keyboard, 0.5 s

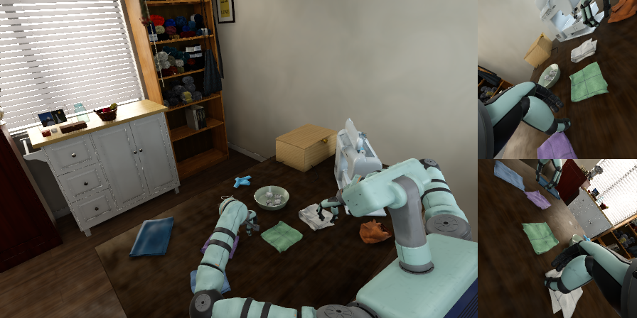R 291 728 808, 0 100 0, -84 0 54, 22, tips 13 22 104, 18 57 105, 4 57 105. L -11 713 758, 2 100 5, -39 5 -92, 23, tips 13 -22 104, 18 -57 105, 3 -57 105. Base. Camera 845, -4 47 88, 100 8 0

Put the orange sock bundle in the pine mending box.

R> d6 f4 w11 e2 z10 thumb 0 -5 0 index 0 4 0 middle 0 5 0 L> w1
